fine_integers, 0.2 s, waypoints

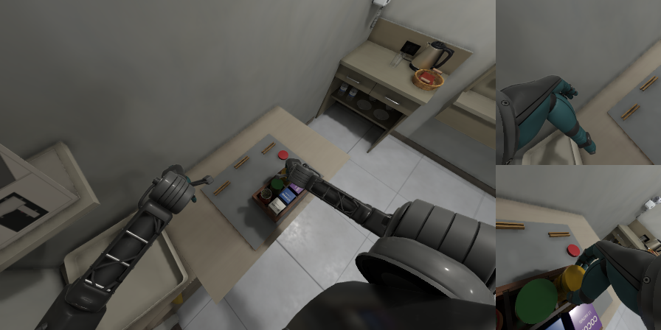R 350 -456 123, 0 0 -100, 61 -79 0, 54, tips 15 12 124, 23 81 125, 6 81 125, -10 43 56. L 517 -50 357, 0 0 -100, -98 18 0, 96, tips 15 12 123, 21 -106 124, 4 -106 125, -13 -107 122. Base. Camera 207 -45 927, 34 -33 -88, -69 -72 0
34955,-45554,12255,29732,10142,-48,5435,1496,1179,12419,2347,8082,12508,637,8147,12528,-1003,4289,5584,51698,-5017,35668,-20165,24085,35,9600,1509,1202,12308,2108,-10571,12421,398,-10625,12528,-1253,-10685,12156,0,0,0

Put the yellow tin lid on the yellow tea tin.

35027,-45623,12155,29733,10139,-55,3969,1522,2140,12378,2290,7584,12465,639,7686,12467,-1001,4292,5576,51691,-5024,35693,-20165,24085,33,9600,1509,1202,12308,2108,-10571,12422,398,-10625,12528,-1253,-10685,12156,-17,0,0
